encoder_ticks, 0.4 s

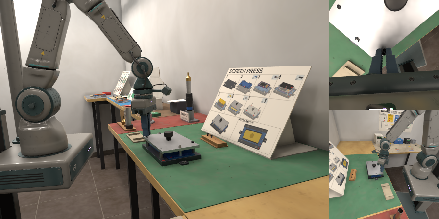R joints -3 12 1 134 -2 34 -153, 402 24 63, 1 -1 -100, -36 -93 1, 7. Torso joints 443. Base. Camera 431 -882 283, 4 99 -16, 100 -5 -6
2009,2183,2060,3575,2030,2430,305,7,443,0,0,2048

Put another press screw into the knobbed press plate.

2011,2190,2062,3576,2035,2424,300,0,443,0,0,2048
